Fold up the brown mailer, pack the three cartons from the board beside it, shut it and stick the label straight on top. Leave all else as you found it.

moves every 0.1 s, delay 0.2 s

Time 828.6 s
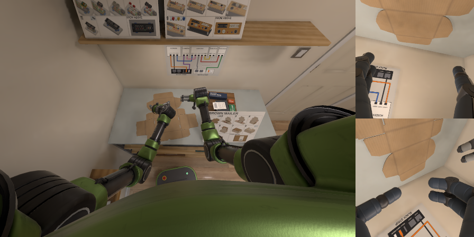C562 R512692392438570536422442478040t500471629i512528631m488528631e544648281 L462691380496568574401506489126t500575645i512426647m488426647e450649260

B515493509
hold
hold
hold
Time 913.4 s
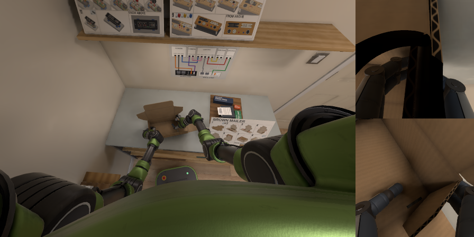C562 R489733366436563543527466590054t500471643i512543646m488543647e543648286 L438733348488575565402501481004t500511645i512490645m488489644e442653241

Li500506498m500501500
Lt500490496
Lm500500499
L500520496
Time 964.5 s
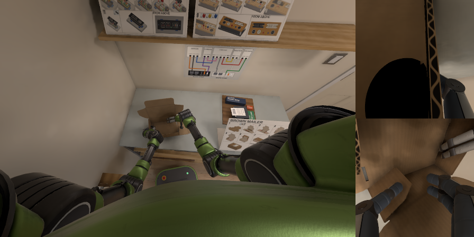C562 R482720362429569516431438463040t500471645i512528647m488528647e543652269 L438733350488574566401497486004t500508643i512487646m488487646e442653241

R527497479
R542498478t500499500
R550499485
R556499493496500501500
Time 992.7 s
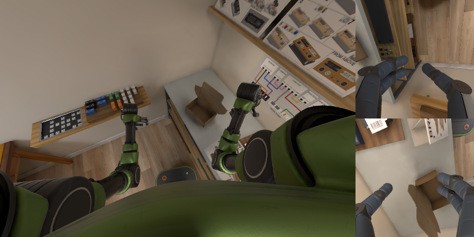C562 R592654339500600500403500475075t500453645i512545646m488546646e554652270 L434700344535592515409537481023t500521646i512481647m488480647e439651254

hold
R521514494500499500500
R541530487
R557543482500499500500
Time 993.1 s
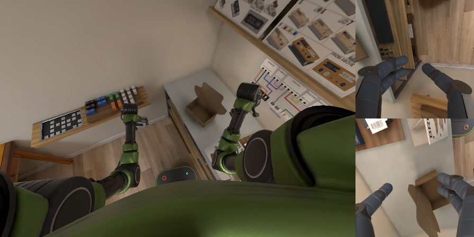C562 R592655339500600500403500475075t500453645i512545646m488546646e554652270 L434700344535593515409537481023t500521646i512481647m488480647e439651254

R562547480500498500500 L500499498
R564548480
R564548480501498499500
R564548480
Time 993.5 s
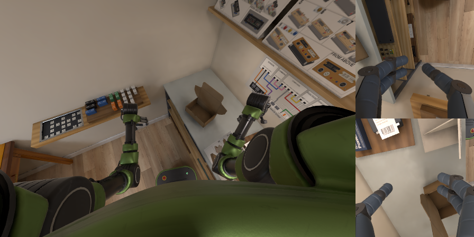C562 R610668334500600499404499474075t500453645i512546646m488546646e554652265 L434700344535592515409537481023t500521646i512481647m488480647e438651254

R563548480501498499500
R564548480
R564548480
R564548480500499499500
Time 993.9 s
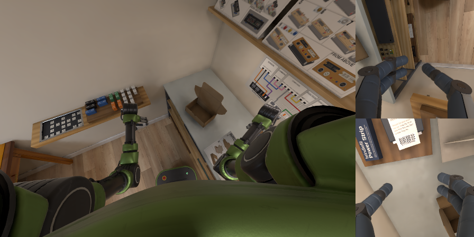C562 R634686327499600500404499471075t500453645i512546646m488546646e558652263 L434700344535592515409537481023t500521646i512481647m488480647e438651254

R564547480500498499500
R564547480
R564547480501498499500
R563547481
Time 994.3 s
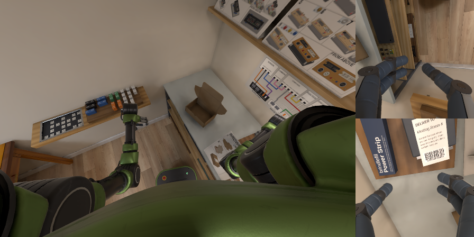C562 R655702321499600499405499470075t500453645i512546646m488546646e567650267 L433700344535592515409537481023t500521646i512481647m488480647e438651254

R560545481501498498500
R543531486
R523516491
R508504496500500499500
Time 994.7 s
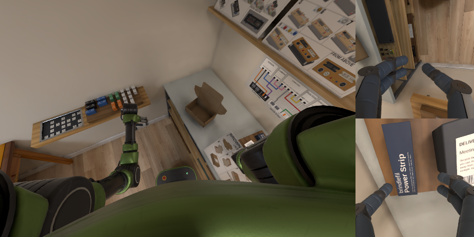C562 R674717315499600500405499468075t500453645i512546646m488546646e582645271 L433700344535593515409537481023t500521646i512481647m488480647e438651254

hold
hold
hold
R502513501
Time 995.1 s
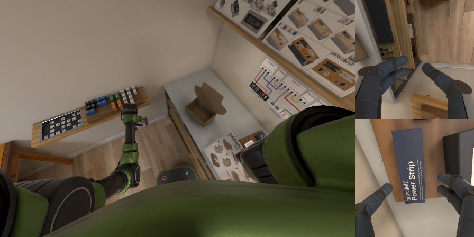C562 R676719315500600500405500468075t500453645i512546646m488546646e584645272 L433700344535592515409537481023t500521646i512481647m488480647e438651254

R504526501
R504534501
R502534500
R500528500
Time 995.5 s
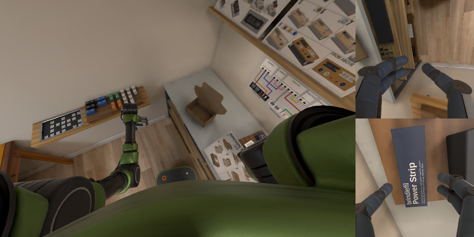C562 R677724315500600500405500468075t500453645i512546646m488546646e585644273 L433700344535593515409537481023t500521646i512481647m488480647e438651254

R499521499
R499512499
hold
hold
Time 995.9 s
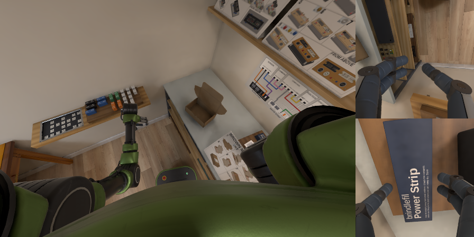C562 R677733315500600500405500468075t500453645i512546646m488546646e590641275 L433700344535593515409537481023t500521646i512481647m488480647e438651254

Rt500504500i500495500m500495500
Rt500512500i500487500m500488500
Rt500512500m500488500
Rt500503500i500498500m500498500
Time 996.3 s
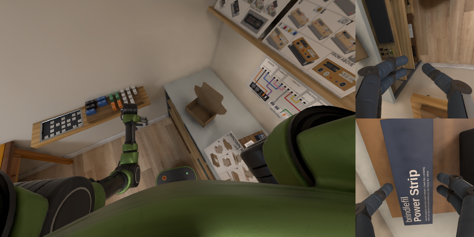C562 R677734315500600500405500468067t500457646i512541646m488541646e591640275 L433700344535593515409537481023t500521646i512481647m488480647e438651254

Rt500509498i500493499m500493499
Rt500517496i500487498m500487498
Rt500522494i500483497m500483497
Rt500520495
Rt500520495i500483497m500483497
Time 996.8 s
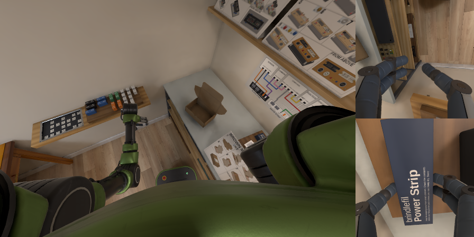C562 R677734315500600500405500468053t500465645i512534646m488535646e591640275 L433700344535593515409537481023t500521646i512481647m488480647e438651254

Rt500518496i500484497m500484497
Rt500517497m500485498
Ri500486498m500486498
Rt500516497
Rt500516497i500487498m500487498
Rt500515497
Ri500488498m500488498
Rt500514498
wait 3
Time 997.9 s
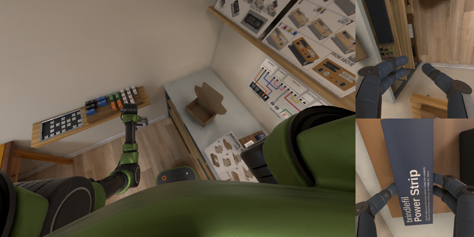C562 R677734315500600500405500468052t500465645i512534646m488534646e591640275 L433700344535593515409537481023t500521646i512481647m488480647e438651254

hold
R499498498
Rt500514497m500489498
Ri500489498
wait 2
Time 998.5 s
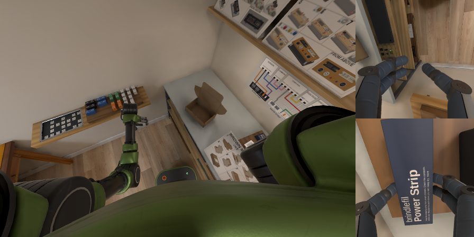C562 R677734315500600500405500468052t500465645i512534646m488534646e591641275 L433700344535593515409537481023t500521646i512481647m488480647e438651254

R499485499
R499471499
R499454499
R495445499500499500500
R480444501500498500500
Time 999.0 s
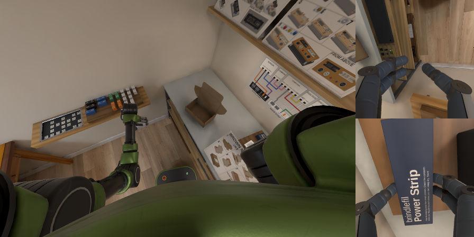C562 R677729315500600500405500468052t500465645i512534646m488534646e587643273 L433700344535593515409537481023t500521646i512481646m488480647e438651254

R463450503500497500500
R443464507500496500500
R431475509500495500500
R424484513500495501500
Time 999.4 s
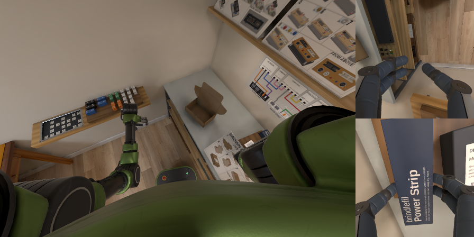C562 R670712316500600500406500466052t500465645i512534646m488534646e575648269 L433700344535593515409537481023t500521646i512481647m488480647e438651254

R422488516500495501500
R422491520500495501500
R422492522500495501500
R424493525500495501500
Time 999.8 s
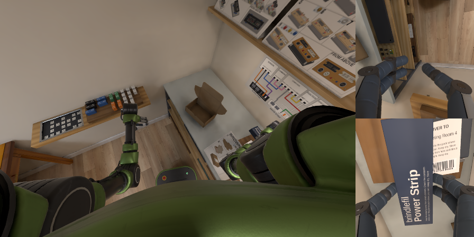C562 R649707320501600500408501461052t500465645i512534646m488534646e562652264 L433700344535593515409537481023t500521646i512481647m488480647e438651254

R425494528500495500500
R426496531500495500500
R426497533500495501500
R427498535500495501500
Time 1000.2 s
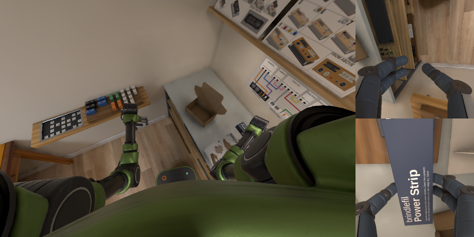C562 R621704330501600500410501455052t500465645i512534646m488534646e549653255 L433700344535593515409537481023t500521646i512481647m488480647e438651254

R428499537500495501500
R430500541501494501500
R432501544501494501500
R434502546501494501500
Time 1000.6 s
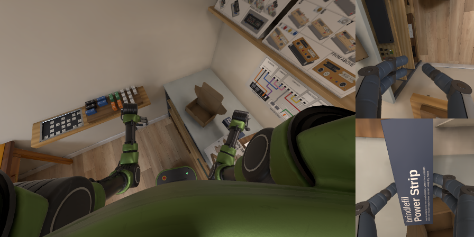C562 R598704342501600499413500450052t500465645i512534646m488534646e549653254 L434700344535593515409537481023t500521646i512481647m488480647e438651254

R435504548500495501500
R437505551500495501500
R440506554500494500500
R444507556500494500500
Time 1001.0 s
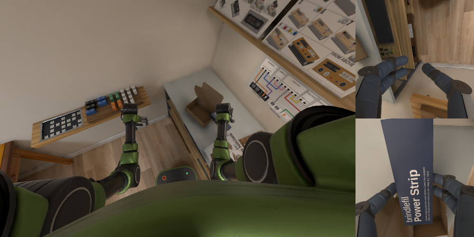C562 R579705355501600500416500445052t500465645i512534646m488534646e550653260 L434700344535593515409537481023t500521646i512481647m488480647e438651254

R447509559501493501500
R452511562501493501500
R459512561501493501500
R472508545
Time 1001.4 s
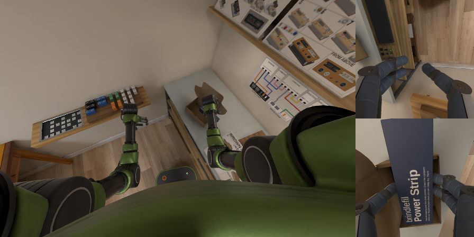C562 R558708376501600499421500439052t500465645i512534646m488534646e547649282 L434700344535593515409537481023t500521646i512481647m488480647e439651253

hold
hold
hold
hold
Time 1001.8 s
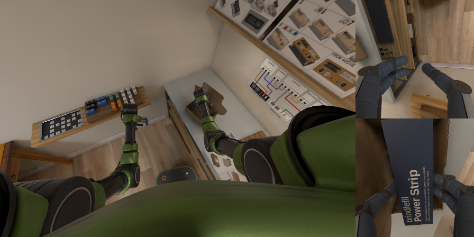C562 R549711390500600499424500435052t500465645i512534646m488534646e545644293 L434700344535593515409537481023t500521646i512481647m488480647e439651253

hold
R500499500
R500502500
R502515501500499500500
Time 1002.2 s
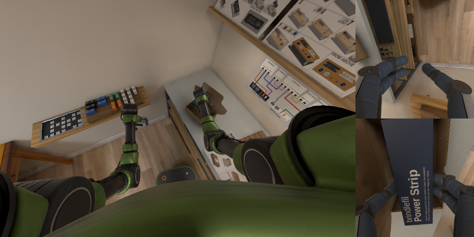C562 R549711391500600500424500435052t500465645i512534646m488534646e545644294 L434700344535592515409537481023t500521646i512481647m488480647e439651253

R503530501
R503542501500499500500
R502546500
R501543500
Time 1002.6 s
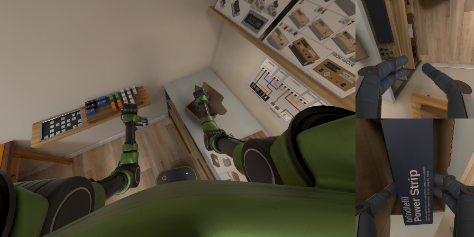C562 R550716391500600500424500435052t500465645i512534646m488534646e545644295 L434700344535592515409537481023t500521646i512481647m488480647e439651253

R500537499
R500528499
R500520498t500510499i500491499m500491499
R500510498t500503500i500497500m500497500
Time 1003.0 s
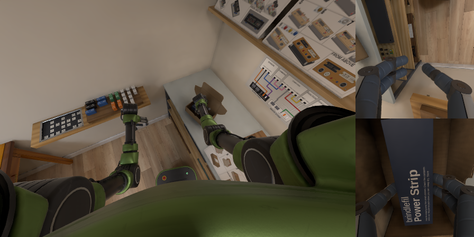C562 R550732391500600500424500434052t500465645i512534646m488534646e544640302 L434700344535593515409537481023t500521646i512481647m488480647e439651253

R500504498t500499500i500501500m500501500
Rt500498500i500502500m500502500
Rt500497500i500503500m500503500
R500500499t500497500i500504500m500504500
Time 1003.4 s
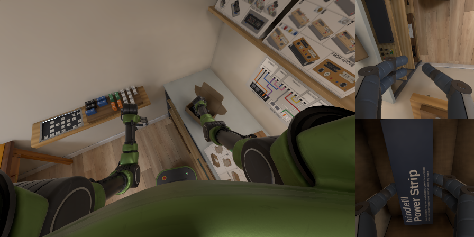C562 R550736392500600500424500434055t500463645i512535646m488535647e544639304 L434700344535592515409537481023t500521646i512481647m488480647e439651253

hold
hold
Rt500499500
hold
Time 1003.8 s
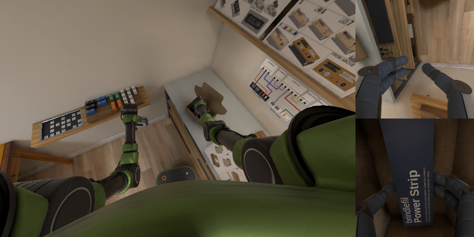C562 R550736392500600500425500434062t500460645i512539646m488539647e544638304 L434700344535592515409537481023t500521646i512481647m488480647e439651253

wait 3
R500487499
R500473499
R500456499
R500444496t500496500i500504500m500504500
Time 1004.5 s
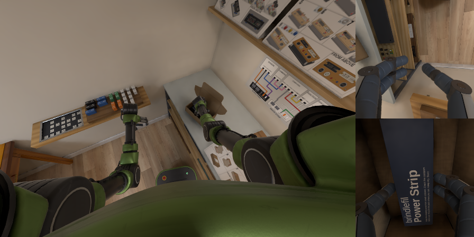C562 R550736391500600500424500434063t500460645i512539646m488539647e544639304 L434700344535592515409537481023t500521646i512481647m488480647e439651253

R503439486t500494500i500506500m500506500
R508441473t500495500i500505500m500505500
R519452456
R529465442
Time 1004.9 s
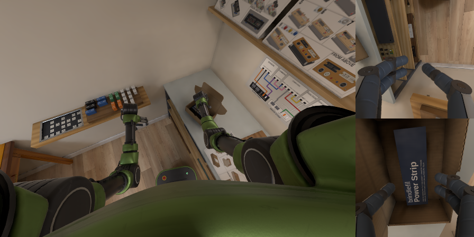C562 R550719391500600501424500434069t500456645i512542646m488542647e545644295 L434700344535592515409537481023t500521646i512481647m488480647e439651253

R540476436499502500500
R550483437500506500500
R558487443501514501500
R564491448501521501500
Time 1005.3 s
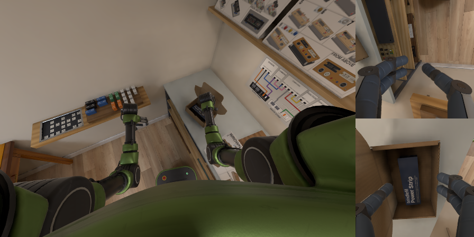C562 R560705372500600501424500435074t500454645i512545646m488545647e549651271 L434700344535592515409537481023t500521646i512481647m488480647e439651253

R567493453502527501500
R570496456502529501500
R572498459503530501500
R574499461503530500500
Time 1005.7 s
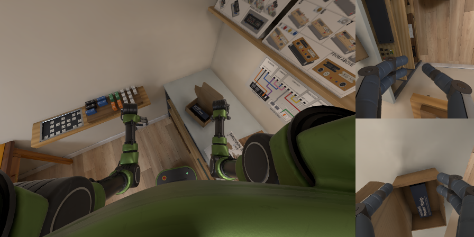C562 R581702356498600503411500455074t500454645i512545646m488545647e550653260 L434700344535592515409537481023t500521646i512481647m488480647e438651254

R575501462503529500500
R575502464502529499500
R576504464502529499500
R576506465503529499500
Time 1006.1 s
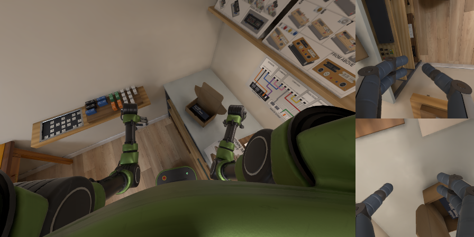C562 R605702343498600507401499486074t500454645i512545646m488545647e551653259 L434700344535592515409537481023t500521646i512481647m488480647e438651254

R575508464503529499500
R575509463503529498500
R573510461502529498500
R572512460503530498500
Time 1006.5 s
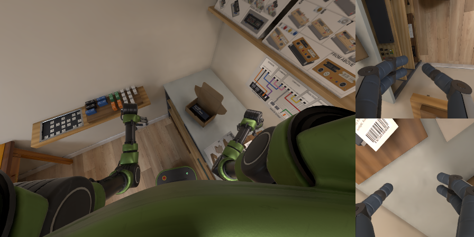C562 R626704333501599510401499515074t500454645i512545646m488545647e555653262 L434700344535592515409537481023t500521646i512481647m488480647e438651254

R570514457503530497500
R568516454503531497500
R563518449502532497500
R559521445502534497500
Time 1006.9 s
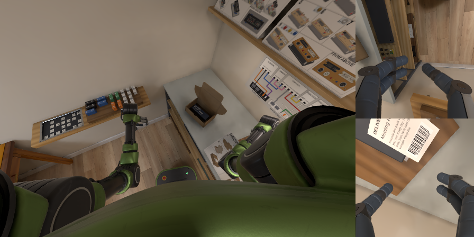C562 R653708318507599513414499550074t500454645i512545646m488545647e567650268 L433700344535592515409537481023t500521646i512481647m488480647e438651254

R551524440502535496500
R543526435502535496500
R532527430501535496500
R523527431501533496500
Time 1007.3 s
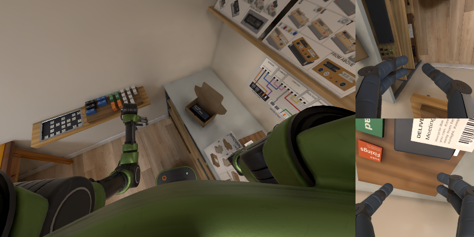C562 R672716301514598512439499579074t500454645i512545646m488545647e578647269 L433700344535592515409537481023t500521646i512481647m488480647e438651254

R513519449500524497500
R505510471500513498500
hold
hold
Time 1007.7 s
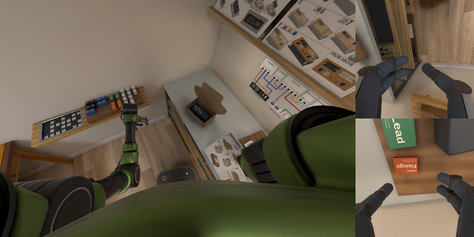C562 R679724282520598508466500594074t500454645i512545646m488545647e583646267 L433700344535593515409537481023t500521646i512481647m488480647e438651254

hold
hold
R501513500499499503500
R503526502498499506500
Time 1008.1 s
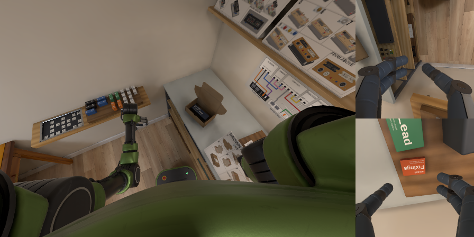C562 R680724279521597507470500596074t500454645i512545646m488545647e584645266 L433700344535593515409537481023t500521646i512481647m488480647e438651254

R503534502
R502534501
R500529500
R499521499
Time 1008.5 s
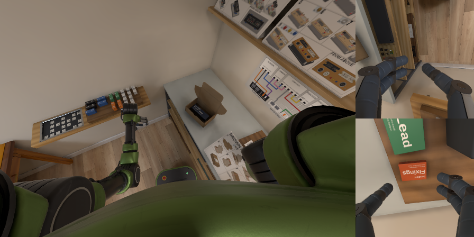C562 R681733280516599505470500595074t500454645i512545646m488545647e593641269 L433700344535593515409537481023t500521646i512481647m488480647e438651254

R498512499500500500500
hold
hold
Rt500504500i500495500m500496500
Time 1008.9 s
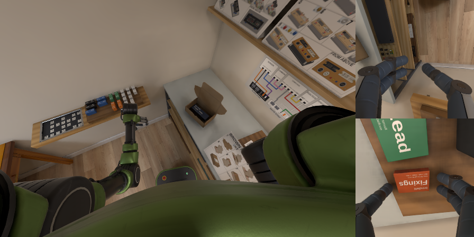C562 R681740280516599505470500595074t500454645i512545646m488545647e597638271 L433700344535593515409537481023t500521646i512481646m488480647e438651254

Rt500512500i500488500m500488500
Rt500512500i500487500m500488500
Rt500502500i500497500m500499500
Rt500504499i500496500m500497499
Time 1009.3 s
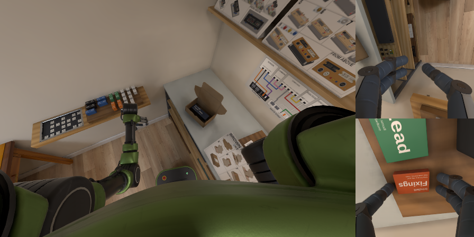C562 R681740280516599505470500595062t500461645i512541646m488538647e598638271 L433700344535593515409537481023t500521646i512481647m488480647e438651254

Rt500509499i500493500m500493499
Rt500515497i500488499m500488498
Rt500512498
Rt500512497i500488498m500487498
